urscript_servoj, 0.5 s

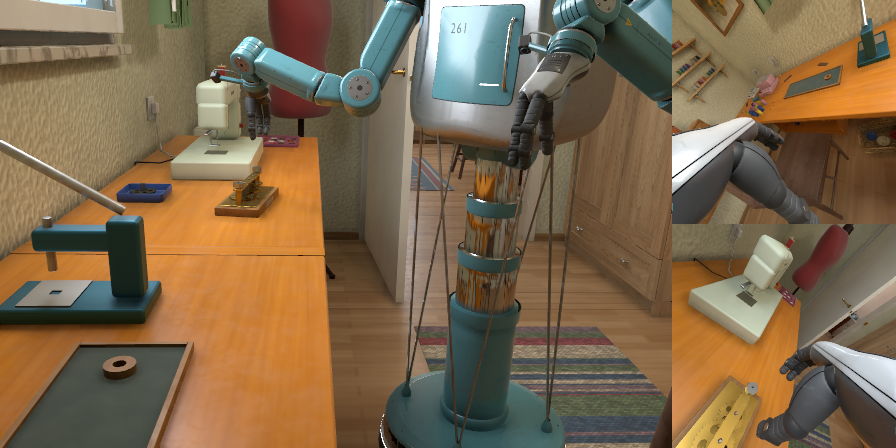R joints 29 -1 51 97 -61 -104 74, 272 -552 181, 0 -1 -100, -79 -61 1, 69, tips 15 5 124, 23 89 125, 7 89 125. L joints 7 39 -4 132 24 -94 36, 407 319 270, 0 0 -100, -98 -20 0, 96, tips 15 12 123, 21 -106 124, 4 -106 125. Torso joints 421. Base. Camera 1171 758 413, -64 -71 -29, -75 66 2
servoj([0.5128, -0.0223, 0.8984, 1.6858, -1.0696, -1.8160, 1.2853]) # right
rq_move(71) # right
set_thumb([0.015, 0.005, 0.124]) # right
set_index([0.023, 0.089, 0.125]) # right
set_middle([0.007, 0.089, 0.125]) # right
servoj([0.1273, 0.6836, -0.0670, 2.3069, 0.4160, -1.6427, 0.6343]) # left
rq_move(0) # left
set_thumb([0.015, 0.012, 0.123]) # left
set_index([0.021, -0.106, 0.124]) # left
set_middle([0.004, -0.106, 0.125]) # left
set_torso([0.421])
set_base([0.000, 0.000, 0.0000])

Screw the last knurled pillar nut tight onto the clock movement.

servoj([0.1716, 0.0038, 0.6429, 2.0364, -0.6466, -1.7520, 0.8534]) # right
rq_move(70) # right
servoj([0.1266, 0.6834, -0.0664, 2.3067, 0.4163, -1.6419, 0.6340]) # left
set_base([0.000, 0.000, -0.0001])
